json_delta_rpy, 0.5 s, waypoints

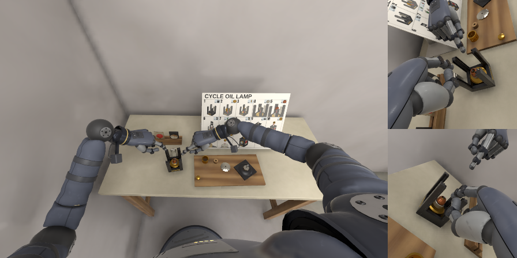R 482 -104 79, 2 37 -93, 5 93 37, 0, tips 33 78 94, 29 110 121, 5 40 64, -10 37 59, -22 38 55. L 479 92 156, 2 0 -100, -25 97 0, 0, tips 32 -78 95, 28 -109 121, 5 -40 64, -10 -38 59, -22 -37 55. Camera 124 -18 708, 61 -14 -78, -22 -97 0

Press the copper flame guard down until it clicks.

{"right": {"position": {"x": 0.7, "y": 26.6, "z": -26.4}, "rotation": {"roll": -0.2, "pitch": -0.2, "yaw": 0.0}, "thumb": {"thumb_x": 0.1, "thumb_y": 0.4, "thumb_z": -0.3}, "index": {"index_x": -0.2, "index_y": 0.9, "index_z": -0.1}, "middle": {"middle_x": 0.0, "middle_y": 0.0, "middle_z": -0.1}, "ring": {"ring_x": -0.1, "ring_y": -0.7, "ring_z": 0.4}, "little": {"little_x": 0.2, "little_y": 0.7, "little_z": 0.7}}, "left": {"position": {"x": 6.8, "y": 8.9, "z": -65.2}, "rotation": {"roll": -20.8, "pitch": -3.9, "yaw": -12.1}, "thumb": {"thumb_x": 0.4, "thumb_y": 0.0, "thumb_z": -0.3}, "index": {"index_x": 0.1, "index_y": -0.1, "index_z": 0.0}, "middle": {"middle_x": -0.1, "middle_y": -0.1, "middle_z": 0.4}, "ring": {"ring_x": -0.1, "ring_y": 0.6, "ring_z": 0.0}, "little": {"little_x": -0.1, "little_y": 0.6, "little_z": 0.0}}}
